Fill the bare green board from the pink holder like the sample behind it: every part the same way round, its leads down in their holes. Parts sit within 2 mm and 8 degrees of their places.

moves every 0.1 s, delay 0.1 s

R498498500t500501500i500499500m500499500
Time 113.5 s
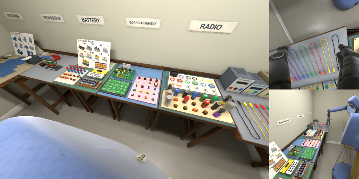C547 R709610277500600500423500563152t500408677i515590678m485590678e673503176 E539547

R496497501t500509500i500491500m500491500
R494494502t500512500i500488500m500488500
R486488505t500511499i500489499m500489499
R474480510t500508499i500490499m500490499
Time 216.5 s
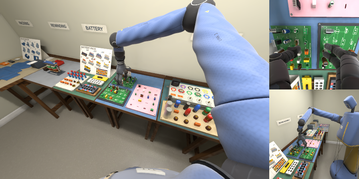C544 R474628416500600500461500408068t500448677i515539678m485537678e569508372 E493543

R527499500499499500500t500512500i500488500m500488500e521499497
R526499500t500512500i500488500m500488500e522500497
R527501500500499500500t500512500i500495500m500495500
R527502500t500512500i500494500m500496500
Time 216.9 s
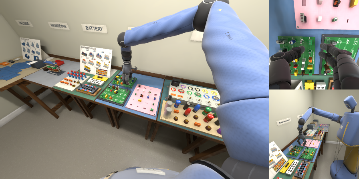C544 R486629417500600499462499408039t500462677i515525678m485523678e580507370 E493543

R526502500500499500500t500512500m500498500
R527502500t500501500i500498500
R527502501500499499500t500500499i500497499m500497499
R526502500500499499500t500502500i500499500m500499500e518501495
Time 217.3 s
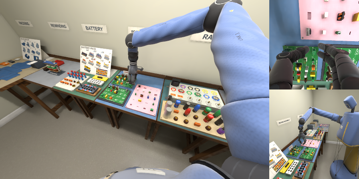C544 R499630417500600499463499407027t500472677i515521678m485521678e590508368 E493543

R522502500500499500500t500504500i500498500m500499500e517501495
R519502500500499500500i500499500e515502496
R515501500t500502500i500501500m500501500
R509501499i500499500m500499500
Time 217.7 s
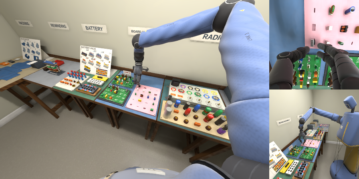C544 R508631418500600499465499406022t500475676i515519678m485520678e596507366 E493543

R504500499t500501500
R501500499i500499500m500499500
Rt500502500
Ri500502500m500501500
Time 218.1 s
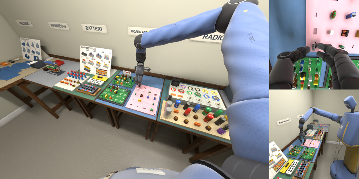C544 R510632418500600499465499406020t500476676i515519678m485519678e597508366 E493543

hold
Ri500501500
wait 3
R499503499500499500500
R499508499
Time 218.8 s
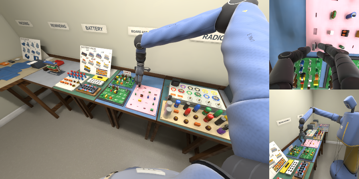C544 R510633418500600499465499406020t500478676i515520678m485520678e597508366 E493543

R499511499
R499510499501500500500
R500507499
R500503498
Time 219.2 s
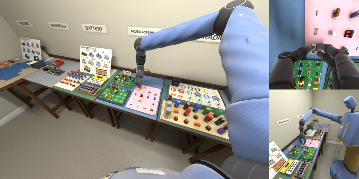C544 R510638418500600500465500406020t500478676i515520678m485520678e597511367 E493543

R499500498
hold
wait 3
Rt500504500i500495500m500495500
hold
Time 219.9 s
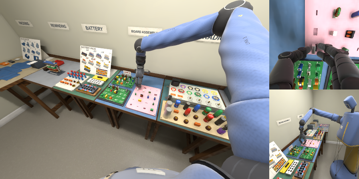C544 R510638418500600500466500406018t500479676i515519678m485519678e597511367 E493543

Rt500504500i500495500m500495500
Rt500504500i500495500m500495500
Rt500499500i500495500m500498500
Rt500501499i500499499
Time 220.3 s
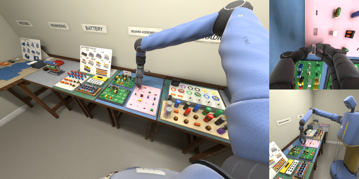C544 R510638418500600500466500406010t500482677i515514679m485515679e597511367 E493543

R499499500t500503499i500499499m500498499
hold
R498496499t500504499
R498492498i500498499m500498499
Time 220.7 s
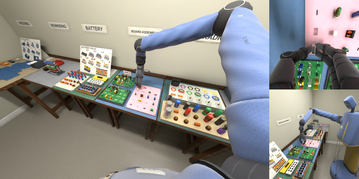C544 R510638418500600500466500406010t500482676i515514678m485514678e597511367 E493543

R492485496
R482478493
R468475488e478486502
R455476484e468488505
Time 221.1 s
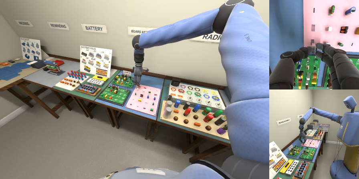C544 R502630415500600500466500406009t500483676i515514678m485514678e592506367 E493543

R448482481e464493507
R448491481e463498508
R452497482e465502508
R457503483e468507508
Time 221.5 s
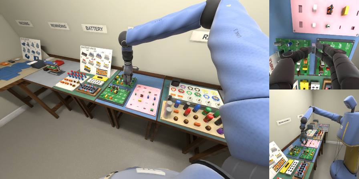C544 R481626408500600500466500406009t500483676i515514678m485514678e576504370 E493543

R467509487e474510507
R477515491e482513507
R486516494500500501500e489513506
R493514496
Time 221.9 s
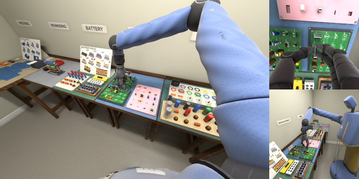C544 R470632404500600500466500406009t500483676i515514678m485514678e567508372 E493543

R498510498
R499504499
R499501499
hold
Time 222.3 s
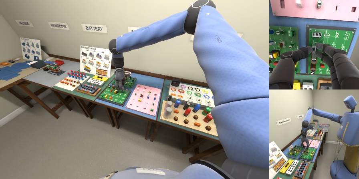C544 R469635403500600500466500406009t500483676i515514678m485514678e566510373 E493543

hold
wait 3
R500500500497500501500
R500501500495500502500
R500503500
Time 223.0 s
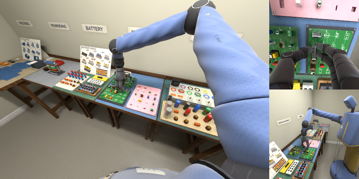C544 R470635404499600497465497406009t500483676i515514678m485514678e568512374 E493543

R499505499
R499504498
R499502499
hold
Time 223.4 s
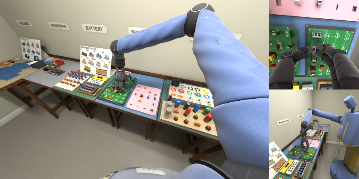C544 R469637404498600495466495406009t500483676i515514678m485514678e568513374 E493543

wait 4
Rt500501500i500499500m500499500
Rt500501500i500499500m500499500
Rt500498500i500502500m500502500
Rt500497500i500503500m500503500
Ri500503500m500503500
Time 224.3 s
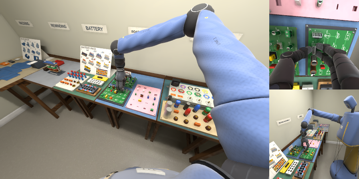C544 R469638404498600495466495406013t500481677i515516678m485516678e568513374 E493543

hold
Ri500502500m500502500
Rm500502500
R500493498
R500482498i500501500
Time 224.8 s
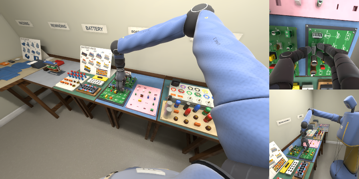C544 R470637404498600495466495406017t500479677i515518678m485519678e568513374 E493543

R507474498
R519472496
R535479493e533486490
R551490492501500499500e545490488
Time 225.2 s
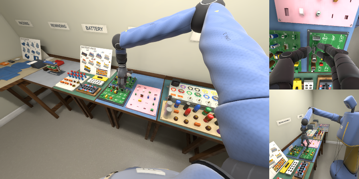C544 R478627402498600496466495406017t500479677i515519678m485519678e578506370 E493543

R560499491e552498487
R562503490501500499500e555501485
R561505490501500499500e553503484
R560506490e551505482
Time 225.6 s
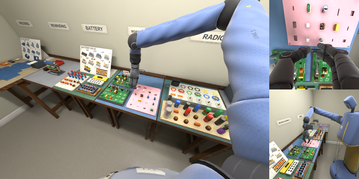C544 R505628398498600498466498406017t500479677i515519678m485519678e601505363 E493543

R556508491501500498500
R548508491
R538508493
R526507495500500499500
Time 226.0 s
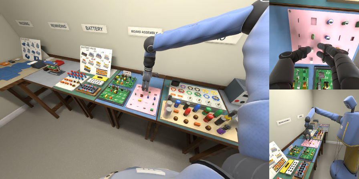C544 R526632395499600499466499406017t500479677i515519678m485519678e620508355 E493543

R515505497
R507503498e505501498
R502501499
R499499499
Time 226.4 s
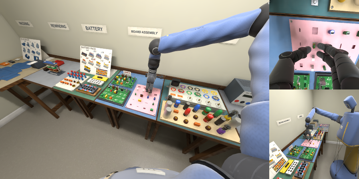C544 R531634395500600499466499406017t500479677i515519678m485519678e623509354 E493543

hold
R499499499
hold
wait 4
R500503499t500502500i500498500m500498500
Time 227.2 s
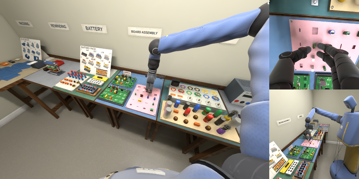C544 R531634395500600499466499406017t500479677i515519678m485519678e623509354 E493543

R500509499t500503499m500497499
R500513499t500502500m500498500
R499514499t500503499i500498499m500498499
R499509499t500499500i500501500m500501500
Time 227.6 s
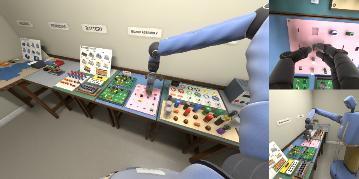C544 R531640395500600499466499406013t500482676i515517678m485517678e622512356 E493543

R499504498t500500501i500500501m500500501
R500500498t500499501i500500501m500500501
hold
hold
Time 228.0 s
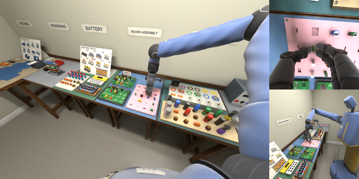C544 R531641394500600499466499406013t500482677i515517678m485517678e623513356 E493543

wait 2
Rt500506500i500494500m500494500
hold
Rt500506500i500494500m500494500
Rt500502499i500498499m500498499
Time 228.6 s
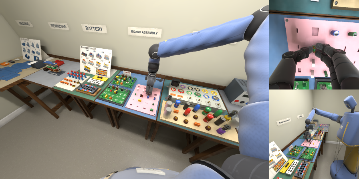C544 R531641394500600499466499406005t500485677i515513679m485513679e623513356 E493543

R499499499t500504498i500497498m500497498
hold
R499496499
R498490499
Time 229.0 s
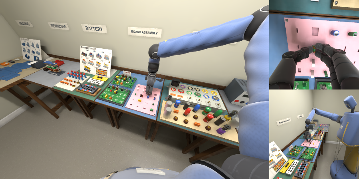C544 R531641394500600499466499406005t500486677i515513678m485513678e623513356 E493543

R491483498
R480477496e488487502
R465477494e476485508
R452481492e465489514
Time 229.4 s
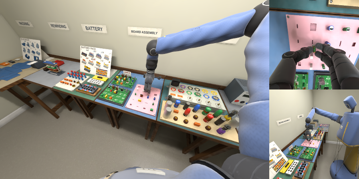C544 R523632393500600499466499406005t500486677i515513678m485513678e616507357 E493543

R445489492e458494518
R442495491e454498519
R442499490e455500518
R441502490501500501500e453503517
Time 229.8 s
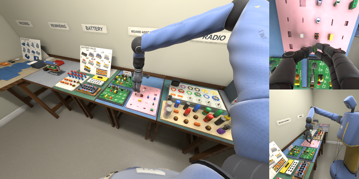C544 R499630390501600499465499406005t500486677i515513678m485513678e596505365 E493543

R442504491e452506516
R443506490e451509515
R448508490e454510512
R454508492e460510509
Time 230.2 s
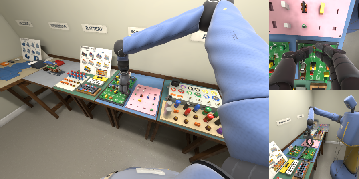C544 R475633386500600500465500406005t500486677i515513678m485513678e574507371 E493543

R463508494e468510507
R475506495
R485504497
R493503498
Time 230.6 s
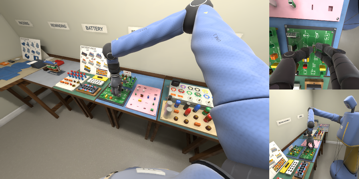C544 R463636385500600500465500406005t500486677i515513678m485513678e562510374 E493543

hold
R499500499
hold
hold
hold
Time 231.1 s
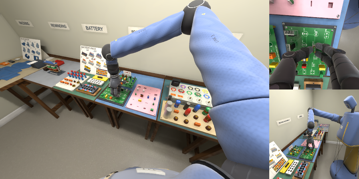C544 R462637385500600500465500406005t500486677i515513678m485513678e562510374 E493543

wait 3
R499500499500503500500
R499502499499506499500
R499504499
R499505499
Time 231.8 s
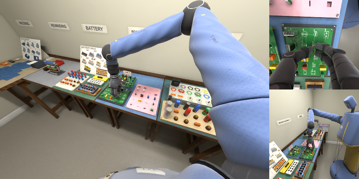C544 R462638385500600499461499408005t500486677i515513678m485513678e561512374 E493543

R499504499
R500503499
hold
hold
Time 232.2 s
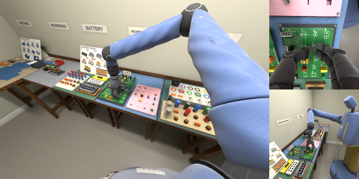C544 R462640385500600499461499408005t500486677i515513678m485513678e561513375 E493543

hold
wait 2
Rt500502500i500499500m500499500
Rt500499500i500499500m500499500
Rt500498500i500502500m500502500
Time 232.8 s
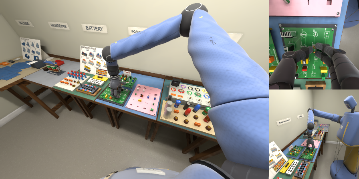C544 R462640385500600499461499408006t500485677i515513678m485513678e561513375 E493543

Rt500497500i500503500m500503500
Rt500496500i500504500m500504500
Rt500495500i500505500m500505500
hold
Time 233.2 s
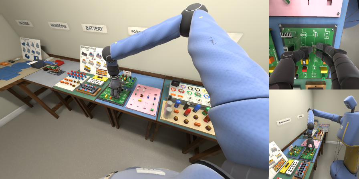C544 R462640385500600499461499408014t500481677i515517678m485517678e561513375 E493543

hold
hold
hold
R499493499
R500483499500501500500
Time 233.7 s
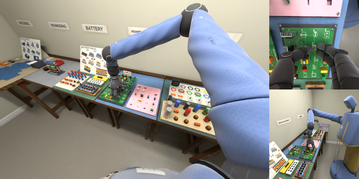C544 R462640385500600499461499408018t500479677i515519678m485519678e561513374 E493543

R508476498500502500500
R520475497500504500500e524485493
R537481495500506500500e538488492
R552490494500509500500e552496491
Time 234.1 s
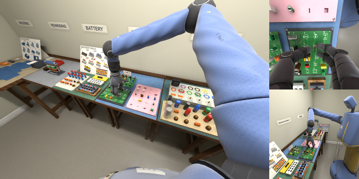C544 R469630384500600499456499410018t500479677i515519678m485519678e572506371 E493543

R561499494500510500500e560503490
R564502494500511499500e561505487
R564501493500511499500e561507484
R563502492500511499500e559508481
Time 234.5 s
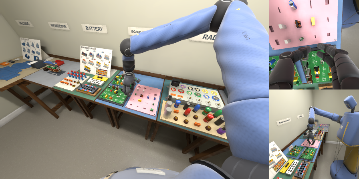C544 R495630382500600500443500418018t500479677i515519678m485519678e599507365 E493543

R564503492499511499500e561507477
R563504493499511499500e560508474
R558504494500510499500e553510474
R551504494500509499500e547510475
